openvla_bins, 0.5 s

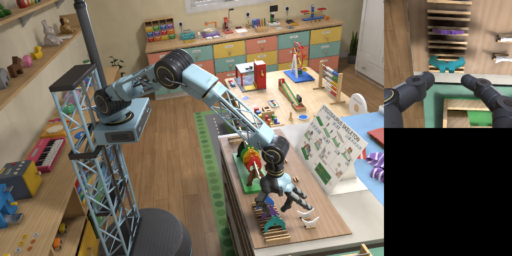R 328 317 1247, 13 86 49, 99 -15 1, 41, tips 0 -33 176, 30 125 157, 0 31 178, -30 122 160. Camera 1071, -12 -87 -48

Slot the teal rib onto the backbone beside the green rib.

131 151 141 128 126 127 68 128 128 128 128 128 128 128 128 128 128 128 128
